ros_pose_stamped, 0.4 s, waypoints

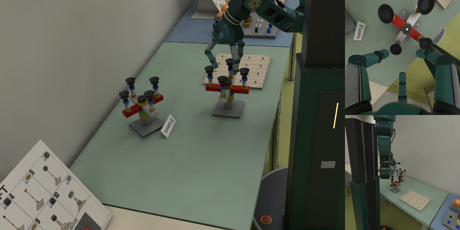R -73 328 227, 0 1 -100, -16 -99 -1, 70, tips 0 -43 151, 37 22 151, -37 22 151. Base. Camera -1213 316 877, 79 15 -59, 10 -99 -12
pose: {position: {x: -0.0731, y: 0.3284, z: 0.2273}, orientation: {x: -0.997, y: 0.080, z: 0.002, w: 0.003}}
gripper: {position: 0.0696}
thumb: {thumb_x: 0.0000, thumb_y: -0.0429, thumb_z: 0.1510}
index: {index_x: 0.0374, index_y: 0.0216, index_z: 0.1509}
middle: {middle_x: -0.0374, middle_y: 0.0216, middle_z: 0.1508}
base: {forward: 0.0000, left: 0.0000, turn_left: 0.000}

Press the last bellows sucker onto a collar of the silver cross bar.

pose: {position: {x: -0.0803, y: 0.2649, z: 0.2685}, orientation: {x: -1.000, y: 0.028, z: 0.000, w: 0.000}}
gripper: {position: 0.0695}
thumb: {thumb_x: 0.0000, thumb_y: -0.0439, thumb_z: 0.1510}
index: {index_x: 0.0372, index_y: 0.0218, index_z: 0.1510}
middle: {middle_x: -0.0371, middle_y: 0.0217, middle_z: 0.1509}
base: {forward: -0.0001, left: -0.0001, turn_left: 0.000}
